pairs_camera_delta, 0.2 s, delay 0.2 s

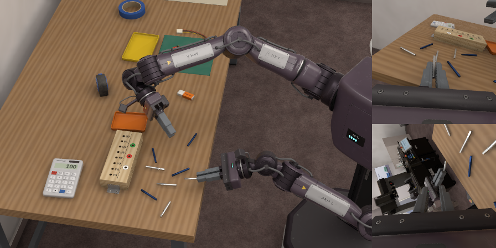R -47 25 1859, 55 82 -17, -15 30 94, 21. L 46 165 1860, -96 21 19, -4 -77 64, 6. Camera 1511, -1 -69 -72

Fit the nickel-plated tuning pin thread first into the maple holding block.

R: position x=+13 y=+10 z=+1 rotation rx=+0.0 ry=+0.1 rz=-1.4 | L: position x=-3 y=-63 z=-15 rotation rx=+12.5 ry=+6.4 rz=+20.1 grip=-6
